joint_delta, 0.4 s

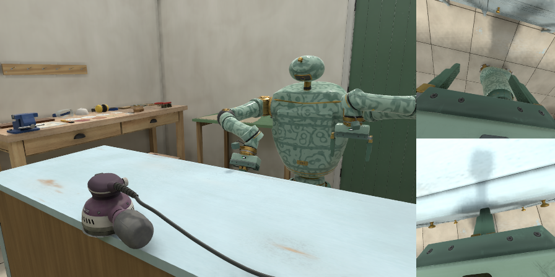R joints 101 19 -93 77 -147 79 43, 717 -85 65, 56 1 -83, 2 -100 0, 0. L joints 119 59 -91 120 -119 117 22, 467 258 171, 0 0 -100, 1 -100 0, 110. Torso joints 174. Base. Camera 1614 397 486, -80 -56 -22, -57 82 -2

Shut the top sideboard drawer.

R496483504458504483485501 L499499499497500499498500 B500500500
